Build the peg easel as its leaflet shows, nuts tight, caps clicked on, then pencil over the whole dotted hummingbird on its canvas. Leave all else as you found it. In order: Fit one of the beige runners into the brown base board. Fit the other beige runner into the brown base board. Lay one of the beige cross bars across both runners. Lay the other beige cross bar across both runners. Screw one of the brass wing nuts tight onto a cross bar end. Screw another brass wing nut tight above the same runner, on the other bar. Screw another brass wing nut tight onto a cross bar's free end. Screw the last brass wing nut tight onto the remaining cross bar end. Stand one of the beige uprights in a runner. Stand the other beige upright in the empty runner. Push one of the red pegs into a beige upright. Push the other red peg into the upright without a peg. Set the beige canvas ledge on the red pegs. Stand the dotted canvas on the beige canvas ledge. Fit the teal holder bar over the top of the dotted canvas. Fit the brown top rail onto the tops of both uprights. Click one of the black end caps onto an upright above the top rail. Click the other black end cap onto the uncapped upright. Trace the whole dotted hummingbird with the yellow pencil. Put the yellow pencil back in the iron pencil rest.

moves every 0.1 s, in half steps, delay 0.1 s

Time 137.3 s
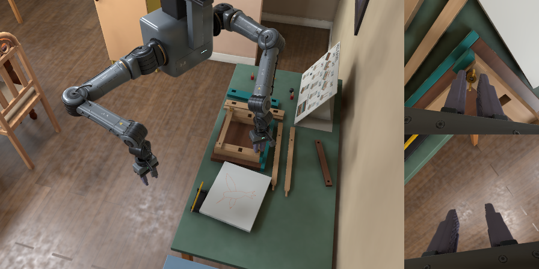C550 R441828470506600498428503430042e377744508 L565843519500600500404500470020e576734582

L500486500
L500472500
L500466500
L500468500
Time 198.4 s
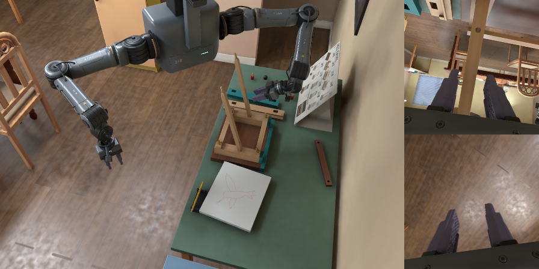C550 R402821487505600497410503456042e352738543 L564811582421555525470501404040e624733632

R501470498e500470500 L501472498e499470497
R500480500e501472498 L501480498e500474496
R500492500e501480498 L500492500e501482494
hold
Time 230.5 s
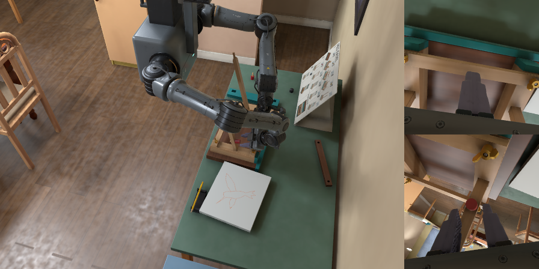C550 R545828522446569549484549414035e524731468 L571837547500600500466500406000e574733612

hold
hold
L500502500
L500504500
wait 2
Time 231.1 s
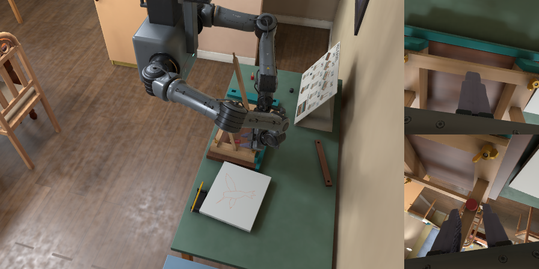C550 R545828522446569549484549414035e524731468 L571837547500600500466500406000e574733612

hold
B500500505
B500500519
B500500536
B500500550
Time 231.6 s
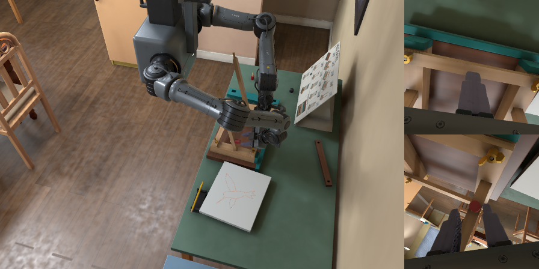C550 R547828524444569547488549414035e527731469 L571837551500600500469500405000e573733614

B500501555
B500501550
B500500536
B500499517
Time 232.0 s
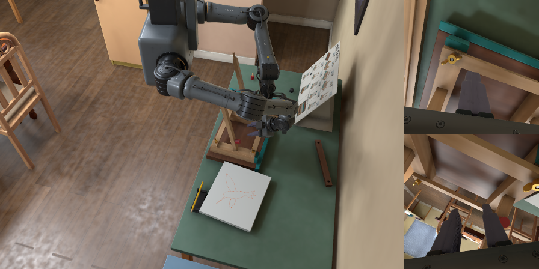C550 R555828539438568538501549413035e544731481 L575837569500600500484500401000e567733631

hold
hold
hold
hold
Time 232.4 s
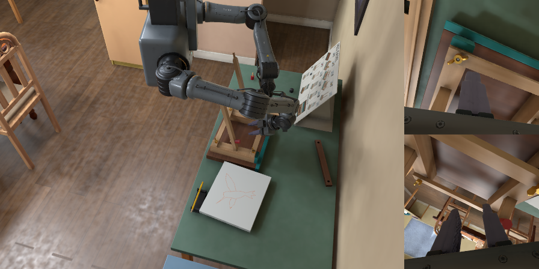C550 R556828539437569537502549413035e547731483 L575837569500600500486500401000e565733634

hold
hold
L501486532500488500500
L502472568500476500530
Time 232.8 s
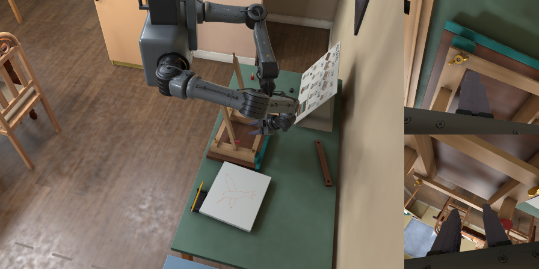C550 R556828540437569537502549413035e546731483 L575837570500600500487500401000e565733634

L502470594500472500500
L501478602500472500500
L499486606500474500500
Re502500500 L502490608500478500500e479484600
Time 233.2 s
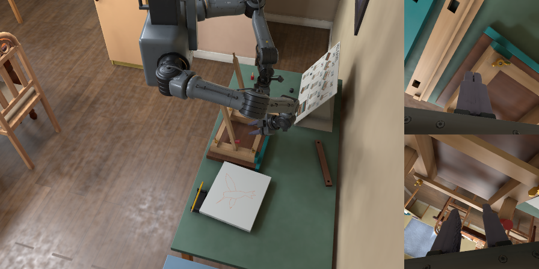C550 R556828540437569537502549413035e546731483 L576831591500600500508500400007e565730653

L502494608502480500500
L502498608502480502500
L500502608500480502500
L502504610500480500500
